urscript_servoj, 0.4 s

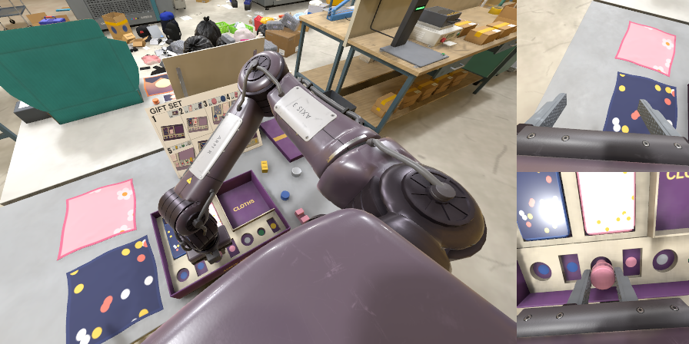R joints 93 17 -122 118 -61 -12 19, 311 -52 77, 0 0 -100, -21 -98 0, 34. L joints 1 -1 27 134 66 -107 -88, 411 403 237, 64 0 -77, 0 -100 0, 110. Torso joints 816. Base. Head -41 53. Camera 110 -48 699, 45 -40 -80, -66 -75 0
servoj([1.6203, 0.2946, -2.1290, 2.0576, -1.0636, -0.2033, 0.3375]) # right
rq_move(176) # right
servoj([0.0129, -0.0258, 0.4699, 2.3334, 1.1572, -1.8675, -1.5273]) # left
rq_move(0) # left
set_torso([0.816])
set_base([0.000, 0.000, 0.0000])
set_head([-0.7177, 0.9270])

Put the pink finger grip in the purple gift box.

servoj([1.6197, 0.2934, -2.1285, 2.0489, -1.0624, -0.1997, 0.3317]) # right
rq_move(180) # right
